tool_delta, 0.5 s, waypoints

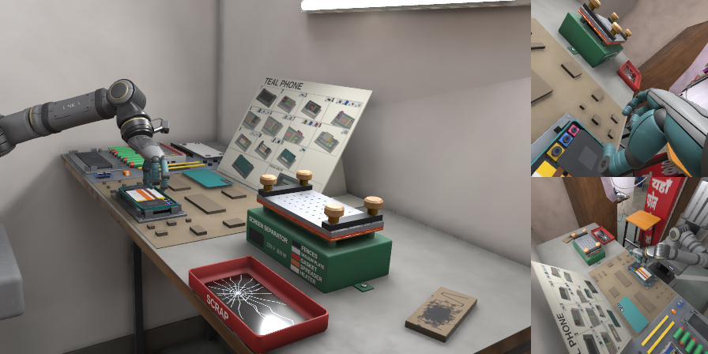R -203 294 929, 8 99 -13, 53 -15 -83, 32, tips 13 9 91, 13 70 92, 6 36 63. Base. Camera 353, 1 26 96, 100 -4 0

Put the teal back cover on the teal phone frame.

R500500500500500500534t500485513i503516513m498534540 B500500500
